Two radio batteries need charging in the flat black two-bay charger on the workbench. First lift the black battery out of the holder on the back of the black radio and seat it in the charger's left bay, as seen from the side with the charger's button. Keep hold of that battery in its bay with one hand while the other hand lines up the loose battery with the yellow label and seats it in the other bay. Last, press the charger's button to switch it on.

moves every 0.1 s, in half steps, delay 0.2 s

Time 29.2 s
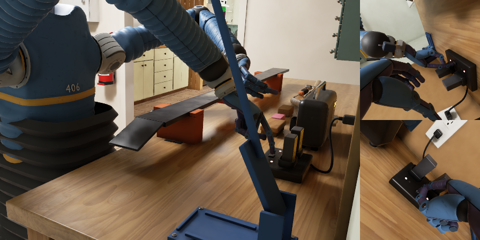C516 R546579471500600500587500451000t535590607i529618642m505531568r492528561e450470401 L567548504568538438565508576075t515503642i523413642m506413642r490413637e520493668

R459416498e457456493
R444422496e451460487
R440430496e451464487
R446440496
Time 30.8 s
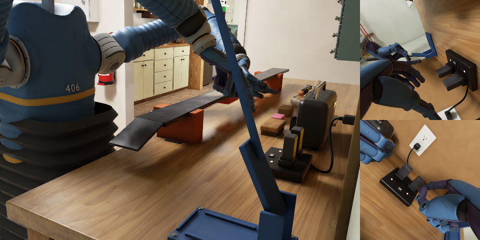C516 R529552471500600500587500451000t535590607i529618642m505531568r492528561e430453396 L567548504568538438565508576075t515503642i523413642m506413642r490413637e520493668

hold
hold
hold
hold
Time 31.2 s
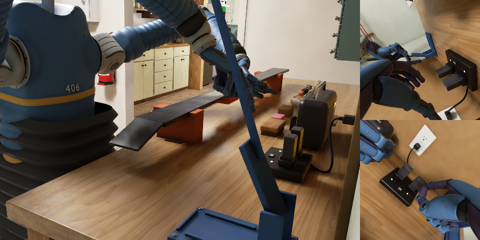C516 R529552471500600500587500451000t535590607i529618642m505531568r492528561e430453396 L567548504568538438565508576075t515503642i523413642m506413642r490413637e520493668

done
